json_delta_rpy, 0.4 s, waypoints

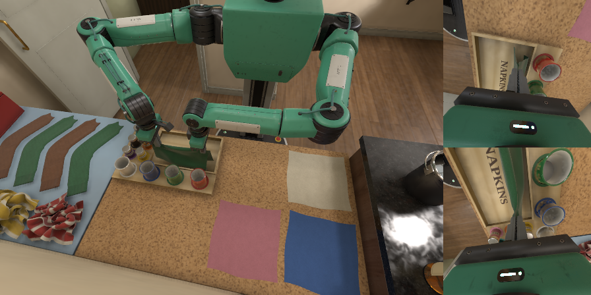R 475 -377 126, 1 0 -100, 100 -1 1, 2. L 475 -189 127, 1 0 -100, 100 -1 1, 2. Base. Camera 872 -23 817, -51 -12 -85, -18 98 -3

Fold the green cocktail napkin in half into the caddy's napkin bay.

{"right": {"position": {"x": -33.0, "y": -0.8, "z": -19.0}, "rotation": {"roll": -0.1, "pitch": -6.8, "yaw": 0.0}, "grip": 0.00}, "left": {"position": {"x": -33.2, "y": 0.0, "z": -18.3}, "rotation": {"roll": 0.0, "pitch": -6.5, "yaw": 0.0}}, "base": {"forward": 0.1, "left": 0.0, "turn_left": 0.0}}
